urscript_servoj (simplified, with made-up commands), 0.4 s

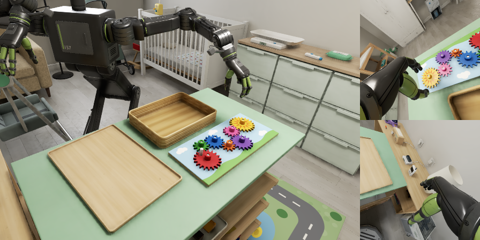R joints 106 19 -78 112 -107 102 -91, 425 -13 284, 0 0 -100, 100 0 0, 96, tips 15 -12 123, 21 106 124, 4 106 125, -13 107 122, -28 104 102. L joints 75 125 -83 90 81 -51 32, 179 748 171, 2 1 -100, -51 -86 -2, 59, tips 15 -10 124, 24 -83 125, 6 -84 125, -10 -40 66, -21 -40 59. Torso joints 357. Camera 1101 660 605, -82 -13 -55, -18 98 5
right: servoj([1.8488, 0.3357, -1.3647, 1.9597, -1.8700, 1.7769, -1.5889])
right: rq_move(0)
right: set_thumb([0.015, -0.012, 0.123])
right: set_index([0.021, 0.106, 0.124])
right: set_middle([0.004, 0.106, 0.125])
right: set_ring([-0.013, 0.107, 0.122])
right: set_little([-0.028, 0.104, 0.102])
left: servoj([1.3030, 2.1837, -1.4451, 1.5732, 1.4061, -0.8834, 0.5572])
left: rq_move(99)
left: set_thumb([0.015, -0.010, 0.124])
left: set_index([0.024, -0.083, 0.125])
left: set_middle([0.006, -0.084, 0.125])
left: set_ring([-0.010, -0.040, 0.066])
left: set_little([-0.021, -0.040, 0.059])
set_torso([0.357])

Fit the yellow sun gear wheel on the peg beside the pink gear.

halt
